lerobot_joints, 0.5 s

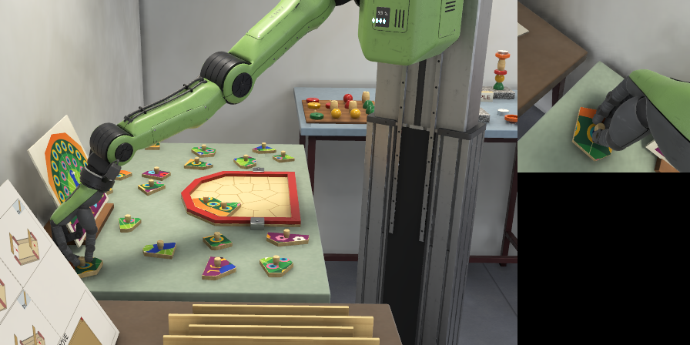R joints 49 15 27 -50 39, 679 -344 809, -1 22 -97, 70 -69 -17, 6, tips 15 34 125, 24 56 126, 6 56 126, -10 40 66. Torso joints 757. Base. Camera 1446 609 1404, -77 -54 -34, -58 81 1
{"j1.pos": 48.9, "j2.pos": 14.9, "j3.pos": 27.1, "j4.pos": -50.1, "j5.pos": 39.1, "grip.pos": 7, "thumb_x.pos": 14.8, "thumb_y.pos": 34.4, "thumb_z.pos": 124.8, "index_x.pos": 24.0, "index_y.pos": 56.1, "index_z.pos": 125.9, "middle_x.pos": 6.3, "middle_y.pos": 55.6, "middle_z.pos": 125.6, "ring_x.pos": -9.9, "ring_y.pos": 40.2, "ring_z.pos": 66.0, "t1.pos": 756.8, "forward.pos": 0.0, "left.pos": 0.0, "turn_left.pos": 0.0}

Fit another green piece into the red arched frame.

{"j1.pos": 42.9, "j2.pos": 16.0, "j3.pos": 47.5, "j4.pos": -65.8, "j5.pos": 41.7, "grip.pos": 0, "thumb_x.pos": 15.7, "thumb_y.pos": 41.9, "thumb_z.pos": 123.0, "index_x.pos": 22.9, "index_y.pos": 53.1, "index_z.pos": 124.8, "middle_x.pos": 5.8, "middle_y.pos": 52.1, "middle_z.pos": 124.3, "ring_x.pos": -9.9, "ring_y.pos": 40.2, "ring_z.pos": 60.9, "t1.pos": 756.7, "forward.pos": 0.1, "left.pos": 0.0, "turn_left.pos": 0.0}
